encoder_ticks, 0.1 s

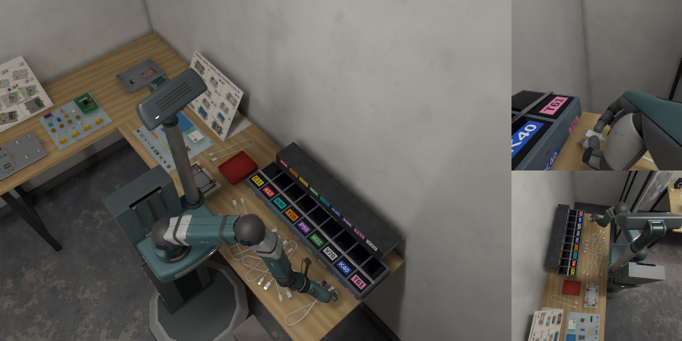R joints -39 57 109 -41 57, 516 412 49, 4 68 -73, 100 -6 0, 2, tips 18 34 106, 18 57 108, 6 45 63. Torso joints 711. Base. Camera 794 -141 1703, -46 34 -82, 63 78 -3
1608,2700,3287,1586,2696,2,18,34,106,18,57,108,6,45,63,711,0,0,2048

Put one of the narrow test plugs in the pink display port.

1586,2673,3343,1557,2697,1,19,46,100,21,45,101,6,45,63,711,0,0,2048
